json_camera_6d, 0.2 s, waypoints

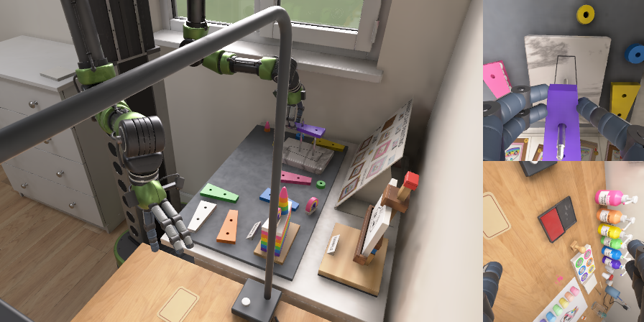R -155 176 740, 35 94 1, 58 -21 -79, 126, tips 0 -75 146, 12 74 147, -12 74 147. L 205 -143 1346, 9 86 50, 57 -45 69, 26, tips 0 21 143, 12 -22 145, -12 -23 146. Base. Camera 835, 0 -81 -59
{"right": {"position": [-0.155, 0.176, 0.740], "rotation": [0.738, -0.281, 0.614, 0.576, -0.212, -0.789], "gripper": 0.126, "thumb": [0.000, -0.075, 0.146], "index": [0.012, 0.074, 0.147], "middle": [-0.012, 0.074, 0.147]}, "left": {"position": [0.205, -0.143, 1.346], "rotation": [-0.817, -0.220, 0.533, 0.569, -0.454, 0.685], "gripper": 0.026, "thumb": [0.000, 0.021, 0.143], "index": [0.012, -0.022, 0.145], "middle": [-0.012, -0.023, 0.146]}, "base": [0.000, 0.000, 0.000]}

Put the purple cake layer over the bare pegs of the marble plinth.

{"right": {"position": [-0.156, 0.176, 0.740], "rotation": [0.738, -0.281, 0.614, 0.576, -0.213, -0.789], "gripper": 0.126, "thumb": [0.000, -0.075, 0.146], "index": [0.012, 0.074, 0.147], "middle": [-0.012, 0.074, 0.147]}, "left": {"position": [0.206, -0.132, 1.354], "rotation": [-0.817, -0.220, 0.533, 0.569, -0.454, 0.685], "gripper": 0.011, "thumb": [0.000, 0.001, 0.136], "index": [0.012, -0.005, 0.139], "middle": [-0.012, -0.004, 0.138]}, "base": [0.000, 0.000, 0.000]}
